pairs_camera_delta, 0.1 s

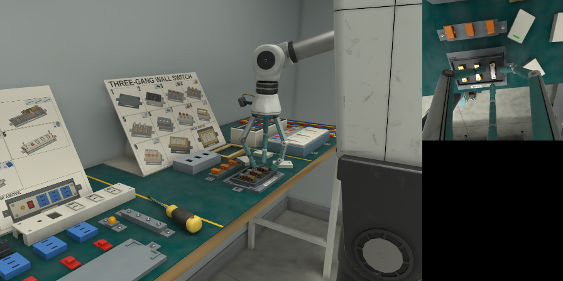R 148 67 952, -1 96 27, 95 -7 29, 44, tips 0 -26 199, 23 13 199, -28 17 199. Base. Camera 359, 1 -96 -27

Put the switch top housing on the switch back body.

position x=+0 y=+0 z=+0 grip=-3 thumb thumb_x=+0 thumb_y=+0 thumb_z=+0 index index_x=+0 index_y=+0 index_z=+0 middle middle_x=+4 middle_y=-2 middle_z=+0 | base forward=+0 left=+0 turn_left=+0.0
